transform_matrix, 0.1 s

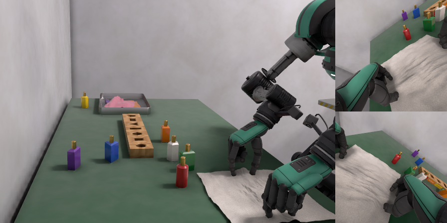R 393 41 15, -1 11 -99, 100 1 0, 23, tips 15 22 125, 15 74 126, 6 44 74, -10 40 66, -22 39 60. L 398 242 15, 1 -10 -100, -100 -1 0, 22, tips 15 -21 125, 15 -72 126, 6 -44 74, -10 -41 66, -22 -39 60. Base. Camera 765 787 370, -20 -95 -24, -98 19 5
right matrix: -0.012 1.000 -0.006 0.393 0.994 0.012 0.112 0.041 0.112 -0.005 -0.994 0.015; gripper: 0.023; thumb: 0.015 0.022 0.125; index: 0.015 0.074 0.126; middle: 0.006 0.044 0.074; ring: -0.010 0.040 0.066; little: -0.022 0.039 0.060
left matrix: 0.007 -1.000 0.006 0.398 -0.995 -0.008 -0.099 0.242 0.099 -0.005 -0.995 0.015; gripper: 0.022; thumb: 0.015 -0.021 0.125; index: 0.015 -0.072 0.126; middle: 0.006 -0.044 0.074; ring: -0.010 -0.041 0.066; little: -0.022 -0.039 0.060
base: 0.000 0.000 0.000

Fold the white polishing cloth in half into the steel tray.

right matrix: -0.011 1.000 -0.013 0.391 0.994 0.012 0.109 0.041 0.110 -0.012 -0.994 0.011; gripper: 0.005; thumb: 0.015 0.027 0.125; index: 0.015 0.069 0.126; ring: -0.010 0.041 0.066; little: -0.021 0.039 0.059
left matrix: 0.008 -1.000 -0.002 0.397 -0.995 -0.008 -0.100 0.242 0.100 0.003 -0.995 0.012; gripper: 0.015; thumb: 0.015 -0.026 0.125; index: 0.015 -0.069 0.125; middle: 0.006 -0.043 0.074; little: -0.021 -0.039 0.060
